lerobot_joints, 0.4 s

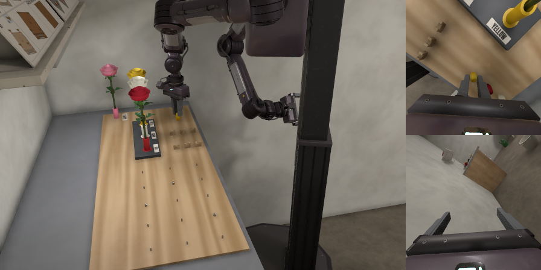R joints 36 14 -141 82 -79 13 -167, -102 -292 883, -82 -55 -18, -21 58 -79, 110. L joints 82 -13 -122 65 -60 5 51, 430 -99 926, 0 0 -100, 86 -51 0, 18. Torso joints 902. Base. Camera 13 1258 1552, 20 -86 -46, -98 -21 -4
{"right_j1.pos": 36.4, "right_j2.pos": 14.0, "right_j3.pos": -140.9, "right_j4.pos": 81.8, "right_j5.pos": -79.5, "right_j6.pos": 13.2, "right_j7.pos": -166.8, "right_grip.pos": 100, "left_j1.pos": 82.1, "left_j2.pos": -13.4, "left_j3.pos": -121.9, "left_j4.pos": 65.2, "left_j5.pos": -59.6, "left_j6.pos": 4.8, "left_j7.pos": 51.4, "left_grip.pos": 16, "t1.pos": 902.5, "forward.pos": 0.0, "left.pos": 0.0, "turn_left.pos": 0.0}

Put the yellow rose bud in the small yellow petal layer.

{"right_j1.pos": 36.4, "right_j2.pos": 14.0, "right_j3.pos": -140.9, "right_j4.pos": 81.8, "right_j5.pos": -79.5, "right_j6.pos": 13.1, "right_j7.pos": -166.7, "right_grip.pos": 100, "left_j1.pos": 82.5, "left_j2.pos": -13.0, "left_j3.pos": -121.6, "left_j4.pos": 65.9, "left_j5.pos": -59.8, "left_j6.pos": 4.7, "left_j7.pos": 51.6, "left_grip.pos": 13, "t1.pos": 902.5, "forward.pos": -0.1, "left.pos": -0.1, "turn_left.pos": 0.0}
